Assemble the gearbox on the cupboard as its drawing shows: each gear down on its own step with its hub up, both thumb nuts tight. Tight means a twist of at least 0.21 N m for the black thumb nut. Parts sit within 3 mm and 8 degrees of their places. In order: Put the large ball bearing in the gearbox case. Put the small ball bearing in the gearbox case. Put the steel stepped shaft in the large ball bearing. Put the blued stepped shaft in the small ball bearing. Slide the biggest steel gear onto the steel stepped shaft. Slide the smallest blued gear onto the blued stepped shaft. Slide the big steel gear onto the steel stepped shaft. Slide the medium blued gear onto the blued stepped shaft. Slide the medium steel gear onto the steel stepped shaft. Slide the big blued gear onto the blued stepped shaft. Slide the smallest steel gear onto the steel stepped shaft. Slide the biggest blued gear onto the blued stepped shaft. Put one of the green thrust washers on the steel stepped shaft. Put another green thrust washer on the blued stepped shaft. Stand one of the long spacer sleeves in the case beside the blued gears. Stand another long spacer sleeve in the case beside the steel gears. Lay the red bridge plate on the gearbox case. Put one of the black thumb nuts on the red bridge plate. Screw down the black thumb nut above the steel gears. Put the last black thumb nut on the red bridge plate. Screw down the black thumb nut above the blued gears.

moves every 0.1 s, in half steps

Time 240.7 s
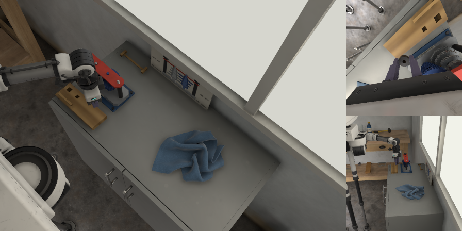C564 R448750383500600500465499594027e365684348

R525472516498462499500
R527468518500462500500e520480525
R527468518500464500500
R527466521501464498500
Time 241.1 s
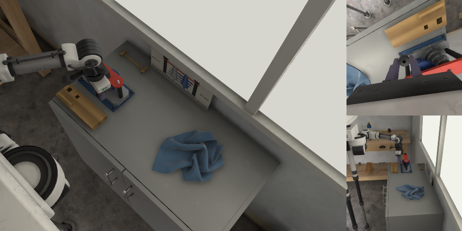C564 R454743387500600500438500579027e369681353

R528468519501462498500
R528468519500462500500
R528468519500462500500e527478523
R526470519500462500500e529476522
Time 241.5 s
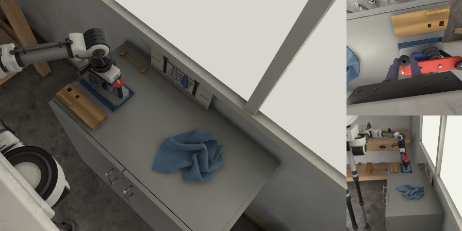C564 R460736391500600500419500558027e375678358

R523474517500464500500e524480518
R520478514500464500500e521482515
R516484511500462500500
R515486510501464498500
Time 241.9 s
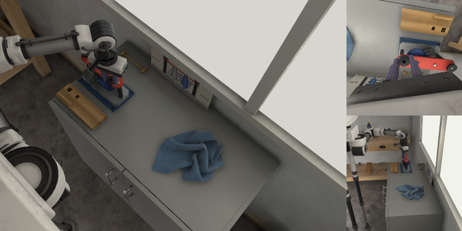C564 R464732394499600500406499534027e379674362

R515486510501470498500
R516488511498478499500
R520496514498488499500
R520508514500496500500
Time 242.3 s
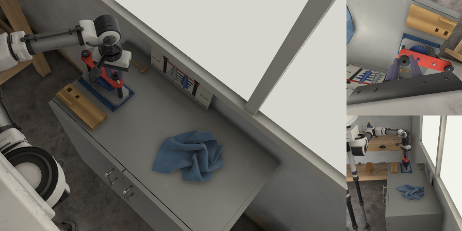C564 R467730396500600500402500521027e382673364

R513514509
R505516504
R502512501
R500508500
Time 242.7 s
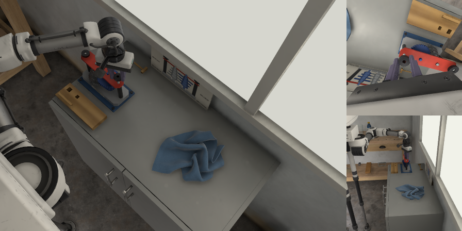C564 R469733397500600500402500521027e384675365

hold
hold
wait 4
R498500496
R498502496
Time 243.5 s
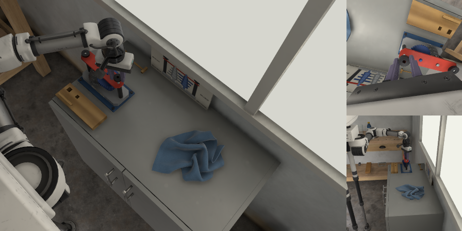C564 R469734397500600500402500521027e384675365

R498506499
R500510500
R500510500e500498500
R500510500
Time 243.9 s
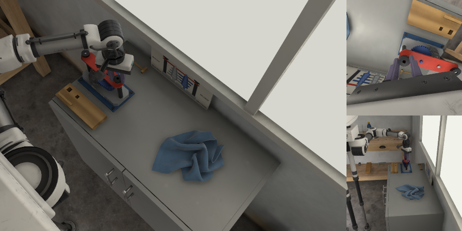C564 R469735397500600500402500521027e384676365

R498508499
R500510500
R500510500
R500508500
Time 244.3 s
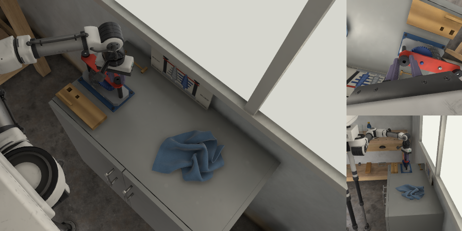C564 R469737397500600500402500521027e383676365

R500504500
hold
hold
R500502500500544500500
R500502500500588500500e500504500
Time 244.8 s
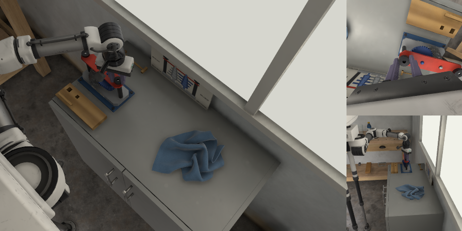C564 R469737397500600500403500524027e383677365

R500502500500608500500
R500502500502610501500
R498502499502610501500e502512501
R498502499499610502500
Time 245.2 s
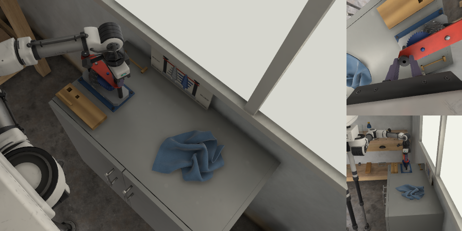C564 R469738397500600500455500589027e383679365

R500502500499612502500e503506503
R500502500502612501500
R500502500502610501500e500502500
R498502499500610500500
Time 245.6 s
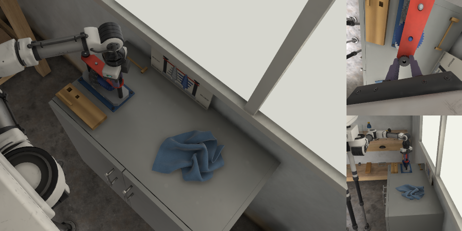C564 R469738397500600500533500594027e383680366

R498502499500610500500e498502499
R498502499502610501500
R498504499502610501500
R498504499499610502500e502506501
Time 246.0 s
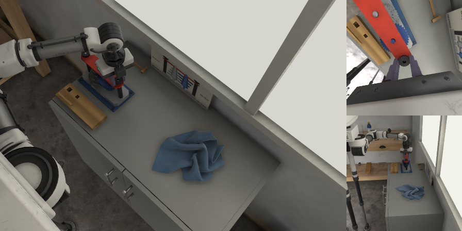C564 R469738397500600500591500542027e383682366

R498504499499610502500
R498504499499610502500e502506501
R498504499499610502500
R498504499499610502500e502504501
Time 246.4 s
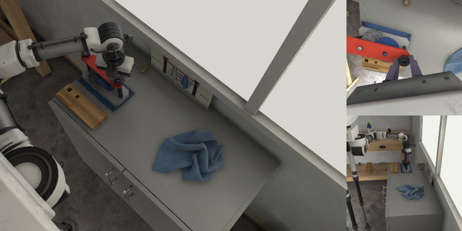C564 R469738397500600500594500465027e383683366

R498504499500610503500
R498504499502602501510e498500499
R498504499500566500500
R498504499499526502500
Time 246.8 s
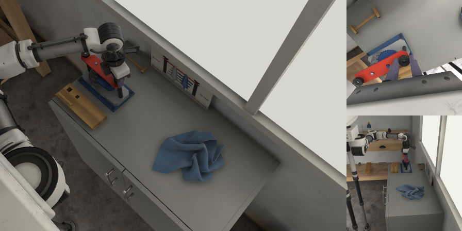C564 R469738397500600500551500414034e383684366

hold
hold
hold
R500498500500454500500
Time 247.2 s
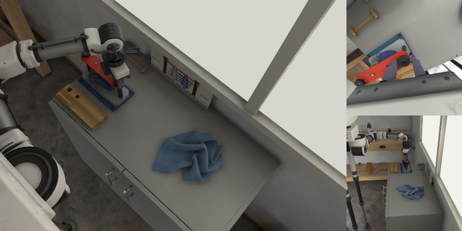C564 R469738397500600499550500413037e384684366

R500498500500408500500e500496500
R500500500501388498500
R500500500501386498500e497494497
R500500500500386500500
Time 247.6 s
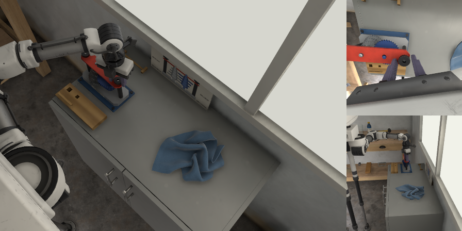C564 R469738396500600500595500468037e383683366

R499500502500386500500e500494500
R500500500500386500500
R500500500500386500500e500492500
R502500501500386500500
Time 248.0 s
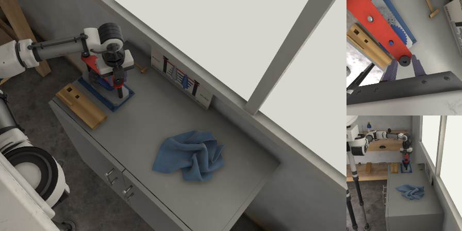C564 R469738397500600500588500548037e383682366

R500500500500386500500e498488499
R501502498500388500500
R500500500500388500500e500494500
R500500500500386500500e500494500
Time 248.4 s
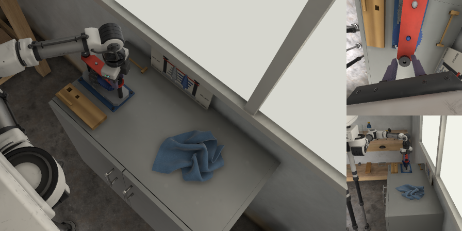C564 R469738397499600500525500597037e384681366

R500500500501386498500
R500500500501386498500e497492497
R500500500500386500500
R500500500498386499500e503486500
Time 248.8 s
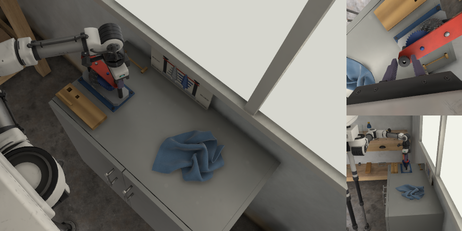C564 R469738397499600500445500584037e383679365

R500500500498386499500
R500500500500386500500
R500500500500386500500e498490499
R500500500500388500500
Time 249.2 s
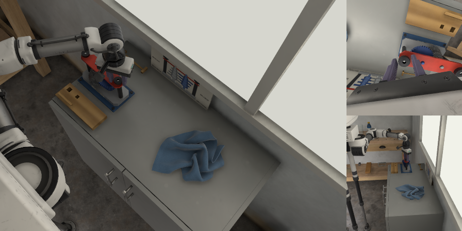C564 R469738397500600500401500517037e384677365

R500500500500386500500e503484500
R500500500500386500500
R500500500501386498500
R500500500501386498500e501488498
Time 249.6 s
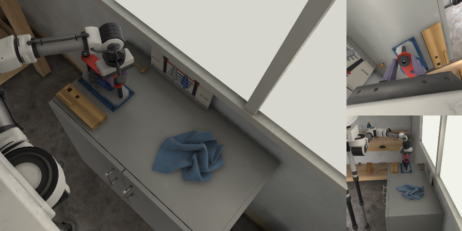C564 R469738397499600500421499439037e384675365

R500500500500386500500
R500498500500388500500e501482498
R501500498500394500500
R500500500501432498500
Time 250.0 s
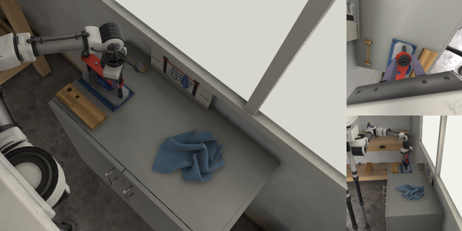C564 R469738397499600500489500401037e384672365

R500500500501474498500
R500500500
R500500500500500500482
hold
hold
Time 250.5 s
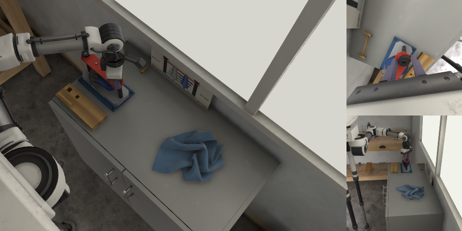C564 R469738397500600500501500400037e384672365

hold
hold
hold
R501500498498508499500
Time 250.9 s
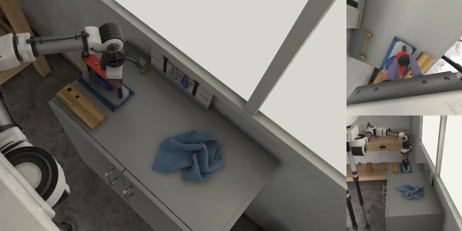C564 R469738397500600500500500400027e384672365

R501500498500546500500e500502500
R500500500499588502500
R500500500499610502500e499510502
R501500498500614500500
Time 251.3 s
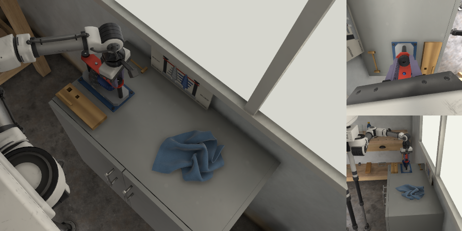C564 R469738397500600500442500419027e384673365

R501500498500614500500
R501500498499614502500e499512502
R500500497499614502500
R498500499499614502500e502504501
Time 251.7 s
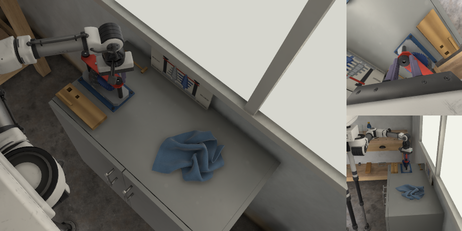C564 R469738397500600500401500487027e383676365

R498500499499614502500
R498500499502612501500e502508501
R498500499502612501500
R498500499500614503500e503506503
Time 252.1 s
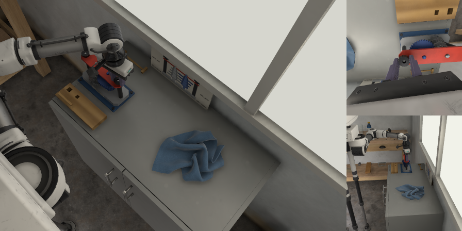C564 R469738397500600500423500564027e383678365

R498500499500614503500
R498500499500614503500e502502501
R498500499500614500500
R498500499500614500500e500504500
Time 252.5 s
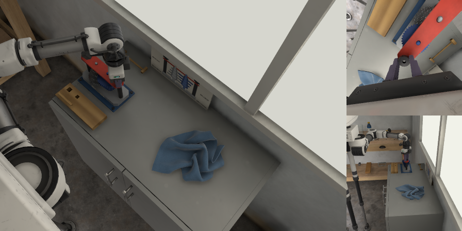C564 R469738397500600499495501600027e383680366

R498500499502614501500
R497500500502614501500e500504500
R497500500502614501500
R497500500502614501500e498502499
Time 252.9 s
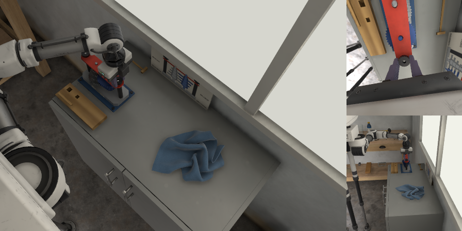C564 R469738397500600500562500578027e383681366

R497500500502614501500
R497500500500614500500
R497500500499612502500e502506501
R499500502502612501500
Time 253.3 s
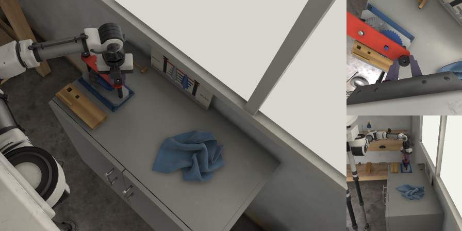C564 R469738397500600500600500498027e383683366

R499500502502614501500e500502500
R499500502502614501500e500502500
R499500502499614502500
R500500500500606503510e503502503
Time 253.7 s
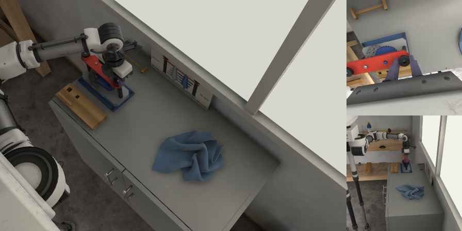C564 R469738397500600499567500425027e383684366

R500500500502568501500
R500500500500526500500
hold
R500500500500500500500
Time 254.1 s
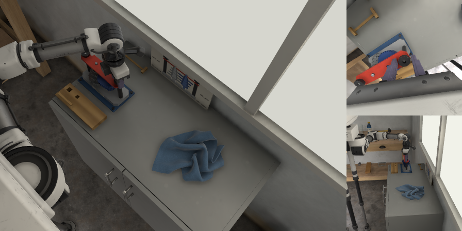C564 R469738397500600500550500413037e384684366

hold
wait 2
R500500500500454500500e498494499
R500500500500408500500
R500500500500388500500e500492500
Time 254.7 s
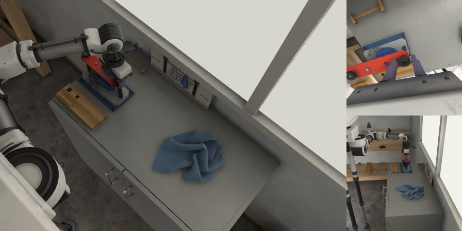C564 R469739397500600500567500426037e383684366

R500500500500388500500
R500502500500386500500
R500502500500386500500e500498500
R500498500500386500500
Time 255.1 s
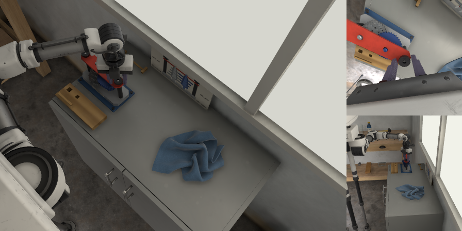C564 R469739397500600499600500509037e384683366

R500498500500386500500e498488499
R500500500500386500500
R500500500500386500500e498490499
R500500500500386500500
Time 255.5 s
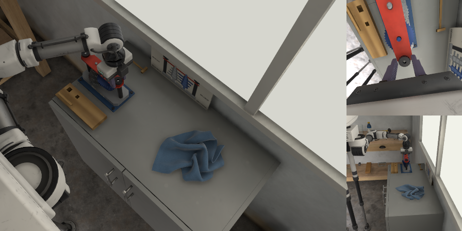C564 R469738397500600499561501579037e383681366

R500500500500386500500
R500500500500388500500e498492499
R500500500500388500500
R500500500500386500500e498490499
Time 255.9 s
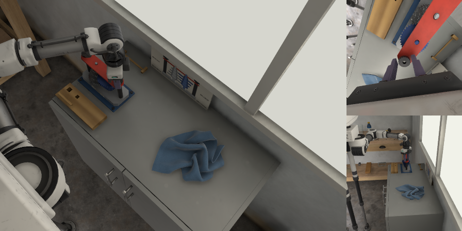C564 R469738397500600499494501600037e383680365

R500500500500386500500
R500500500500386500500e498490499
R500500500500386500500
R500500500500386500500e498492499
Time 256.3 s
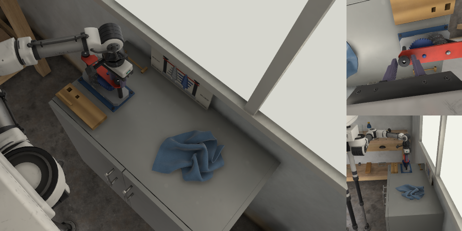C564 R469738397500600500416500555037e383678365

R500500500500386500500
R500500500500386500500e503486500
R500500500500386500500
R500500500501386498500e503490500
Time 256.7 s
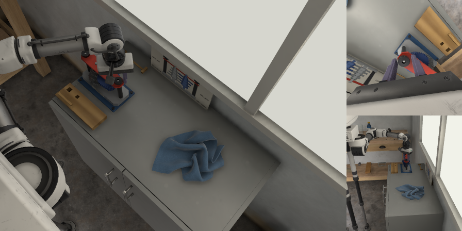C564 R469738397499600500401499485037e384676365

R500500500501388498500
R500500500500388500500e503484500
R500500500498386499500
R500500500501386498500e501486498
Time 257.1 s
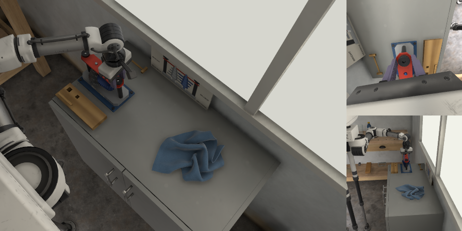C564 R469738397499600500452499412037e384674365

R501500498501394498500
R500500500500432500500
hold
R500500500500496500500
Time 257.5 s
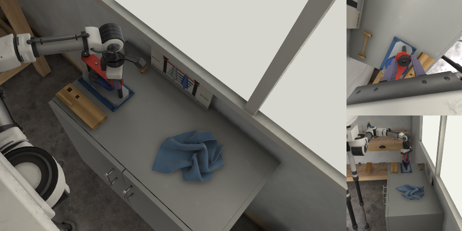C564 R469739397499600500501500400037e384673365

R500500500500500500482
hold
R500500500
hold
hold
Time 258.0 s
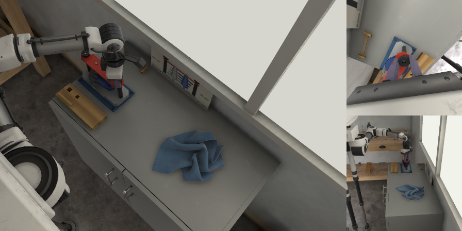C564 R469739397499600500501500400028e384673365

hold
R500500500500508500500
R500500500500546500500e500500500
R500500500500586500500
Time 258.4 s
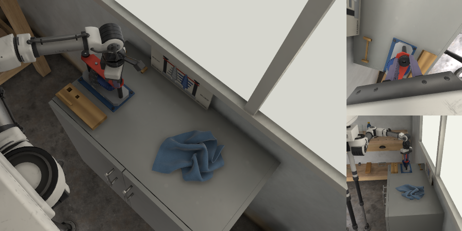C564 R469739397500600500479500402027e384673365

R500500500500608500500e496510499
R500500500500614500490
R500500500500614500500e502508501
R500500500500614500500
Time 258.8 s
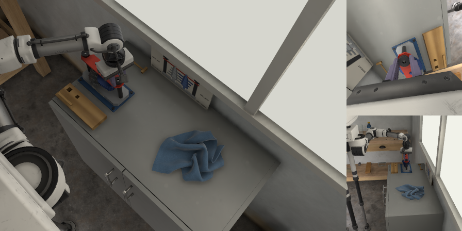C564 R469739397500600500415500448027e384675365

R498500499500614500500
R498500499500614500500e502510501
R498500499500614503500
R498500499502614501500e500502500
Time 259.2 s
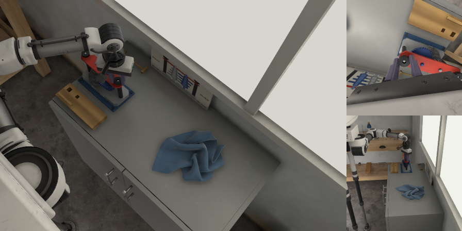C564 R469739397500600500404500528027e383678365

R498500499500614500500
R498500499499614502500
R498500499500614503500e503506503
R498500499502614501500
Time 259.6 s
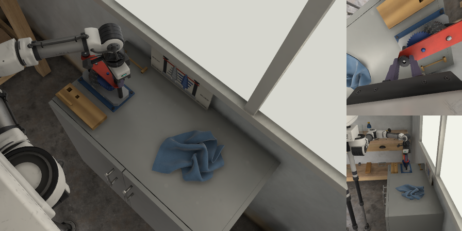C564 R469739397500600500446500584027e383680366

R498500499502614501500e500504500
R498500499502614501500
R498500499502614501500e500504500
R498500499502614501500
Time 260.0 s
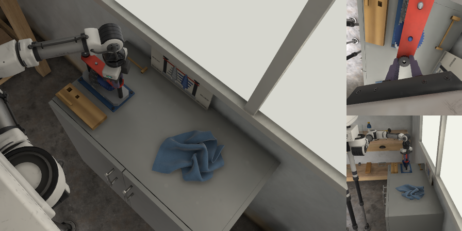C564 R469739397500600500535500594027e383681366

R498500499502614501500e500502500
R498500499500614500500
R498500499500614500500e498502499
R498500499502614501500
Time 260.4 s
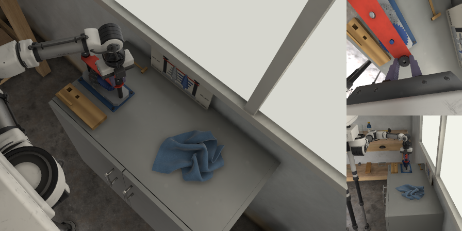C564 R469739397500600500593500538027e383682366

R498500499502614501500e498500499
R498500499499614502500
R498500499499614502500e502504501
R498500499499614502500
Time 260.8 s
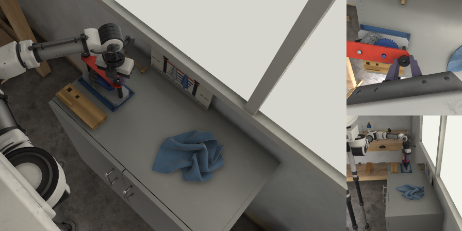C564 R469739397500600500594500467027e383683366

R498500499502614501500e500502500
R500500500502606501510
R500500500500568500500
R498500499499526502500
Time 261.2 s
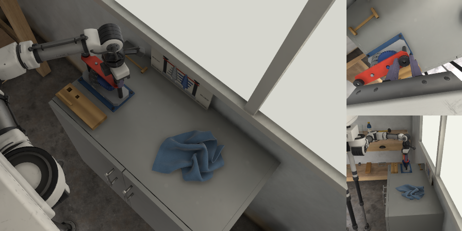C564 R469739397500600500550500413027e383685366

hold
hold
R500500500
hold
hold
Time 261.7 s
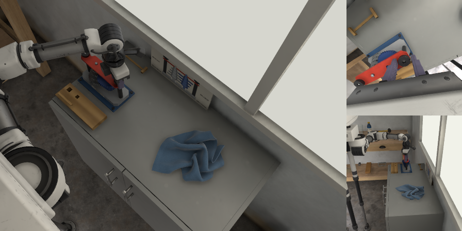C564 R469739397499600499550500413037e384685366

R500500500500454500500e500494500
R500500500501408498500
R500500500501388498500
R500500500500388500500
